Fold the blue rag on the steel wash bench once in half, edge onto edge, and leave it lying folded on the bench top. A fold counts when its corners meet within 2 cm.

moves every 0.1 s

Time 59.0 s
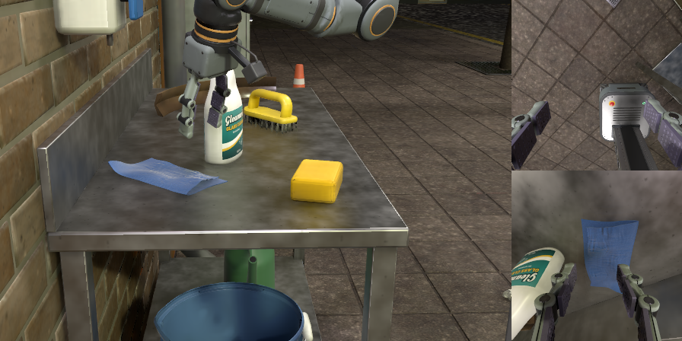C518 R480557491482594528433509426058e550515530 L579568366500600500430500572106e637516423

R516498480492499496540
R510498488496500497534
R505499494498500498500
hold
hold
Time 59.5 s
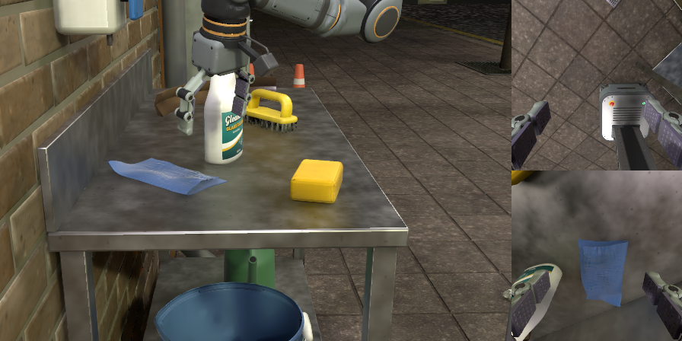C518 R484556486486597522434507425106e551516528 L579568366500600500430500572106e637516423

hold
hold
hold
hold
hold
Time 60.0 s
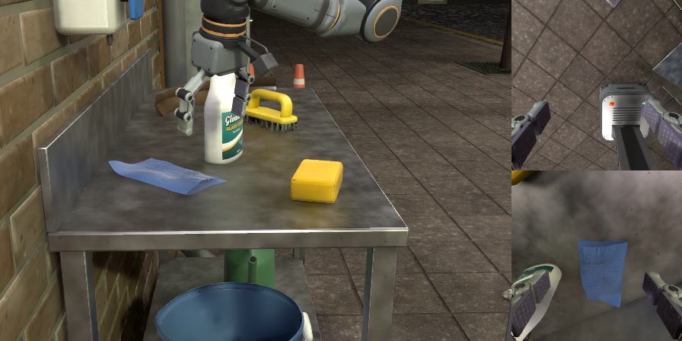C518 R484556486486597521434507425106e551515528 L579568366500600500430500572106e637516423

hold
hold
hold
hold
hold
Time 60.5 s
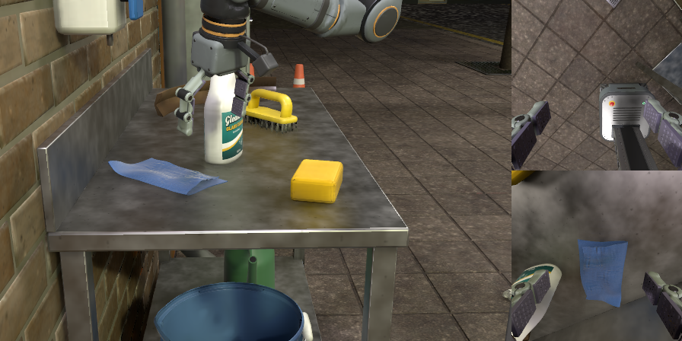C518 R484556486486597521434507425106e551515528 L579568366500600500430500572106e637516423

done
